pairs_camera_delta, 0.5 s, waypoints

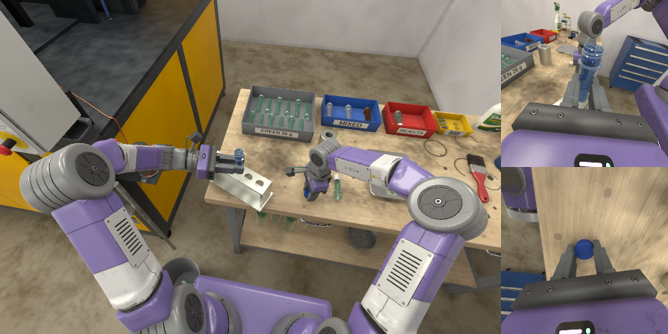R 211 94 833, 0 58 81, -15 -80 58, 33. L -32 -5 703, 98 10 14, -1 81 -58, 21. Camera 748, 0 -58 -81

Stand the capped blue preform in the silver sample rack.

R: position x=-12 y=-42 z=-58 rotation rx=+0.1 ry=-8.2 rz=-11.4 grip=-33 | L: position x=+0 y=+0 z=+0 rotation rx=+0.0 ry=+0.0 rz=-0.1 grip=-21
